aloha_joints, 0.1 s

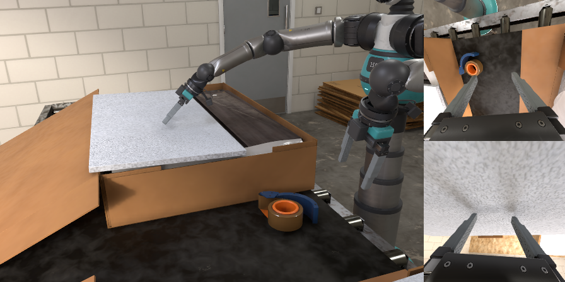R joints 84 36 -116 40 -97 29 -139, 670 -397 235, 65 -21 -73, 34 94 3, 80. L joints 78 78 -82 98 104 -81 18, 370 322 283, 0 -30 -95, 0 95 -30, 80. Torso joints 288. Camera 866 943 647, -25 -90 -36, -96 28 -4
[1.369, 1.353, -1.438, 1.710, 1.810, -1.413, 0.323, 1.00, 1.470, 0.626, -2.024, 0.698, -1.685, 0.509, -2.431, 1.00, 0.288]

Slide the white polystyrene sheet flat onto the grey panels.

[1.369, 1.353, -1.438, 1.710, 1.810, -1.413, 0.323, 1.00, 1.460, 0.621, -2.024, 0.692, -1.688, 0.500, -2.425, 1.00, 0.288]
